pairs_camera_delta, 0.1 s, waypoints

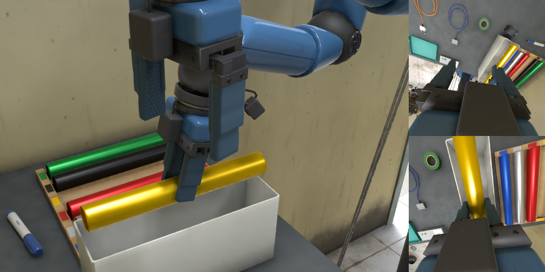R -38 72 702, -22 90 38, -48 -44 76, 37. L -18 -12 457, 0 86 50, -68 -37 63, 94. Camera 595, 0 -86 -50

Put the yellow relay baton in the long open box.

R: position x=+0 y=+9 z=+5 grip=-11 | L: position x=+0 y=+0 z=+0
